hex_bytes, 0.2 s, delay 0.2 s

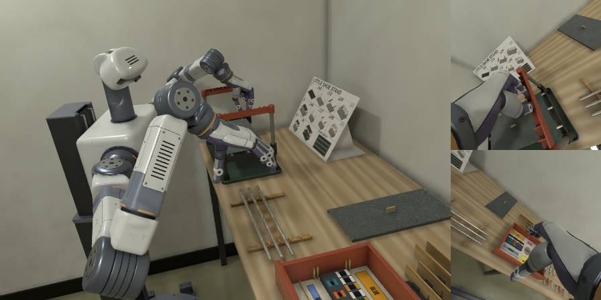R -6 388 713, 6 100 3, 97 -6 24, 96, tips 15 -12 123, 21 106 124, 4 106 125, -13 107 122, -28 104 102. L 24 469 1362, -1 100 -1, -98 -1 -21, 8, tips 15 -30 124, 15 -62 126, 7 -45 63, -10 -43 56, -22 -42 51. Base. Camera 1572, -5 42 90, 99 11 0

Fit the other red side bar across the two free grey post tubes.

8008008008008008000008008008008008008008008008008008008008008008007FE80682B800800800FFF800800800800800800800800800800800800800800800800800800
